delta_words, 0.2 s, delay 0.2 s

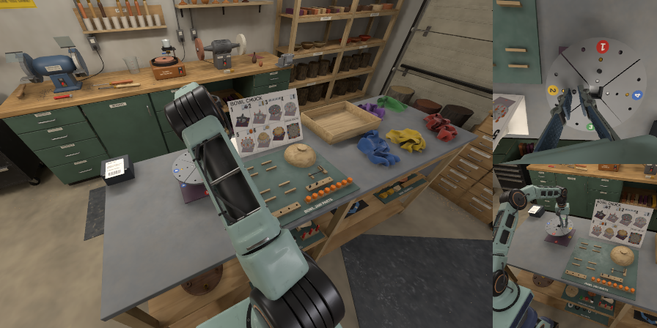R -171 585 668, -1 100 0, -72 0 -69, 18. Base. Camera 716, 0 68 73, 100 0 0

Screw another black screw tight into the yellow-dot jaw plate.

R right 1 down 1 ccw 19 open 1 B500500500
